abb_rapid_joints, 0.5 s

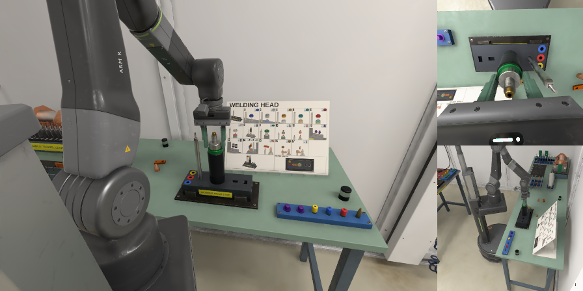R joints 32 22 107 0 51 169, 334 -251 203, 0 0 -100, 36 93 0, 47. Torso joints 495. Base. Camera -247 -154 504, 87 -16 -46, -22 -97 -6
MoveAbsJ [32.3,22.2,106.8,-0.2,51.1,168.8], vmax, fine, tool0;
g_MoveTo 47.2;
Set_torso [495.2];
Set_base [0.0,0.0,0.0];

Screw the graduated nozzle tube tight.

MoveAbsJ [32.3,22.1,106.9,-0.2,51.0,126.9], vmax, fine, tool0;
Set_base [0.0,0.1,0.0];
